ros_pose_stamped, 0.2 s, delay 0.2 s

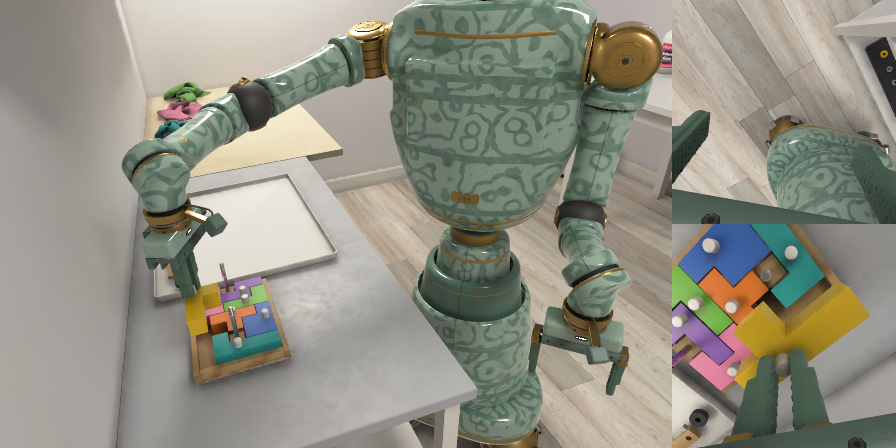R 640 -334 904, 0 0 -100, 95 30 0, 11. L 401 254 709, 0 0 -100, 0 -100 0, 110. Base. Camera 1073 196 1373, -75 -42 -51, -45 89 -7
right_pose: {position: {x: 0.6401, y: -0.3337, z: 0.9039}, orientation: {x: -0.592, y: -0.806, z: 0.000, w: 0.003}}
right_gripper: {position: 0.0115}
left_pose: {position: {x: 0.4015, y: 0.2541, z: 0.7094}, orientation: {x: -1.000, y: 0.000, z: 0.001, w: 0.000}}
left_gripper: {position: 0.1100}
base: {forward: 0.0000, left: 0.0000, turn_left: 0.000}

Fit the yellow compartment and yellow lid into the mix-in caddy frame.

right_pose: {position: {x: 0.6403, y: -0.3345, z: 0.8584}, orientation: {x: -0.595, y: -0.804, z: -0.004, w: 0.003}}
right_gripper: {position: 0.0003}
left_pose: {position: {x: 0.4013, y: 0.2540, z: 0.7096}, orientation: {x: -1.000, y: 0.000, z: 0.000, w: 0.000}}
base: {forward: 0.0001, left: -0.0001, turn_left: 0.000}
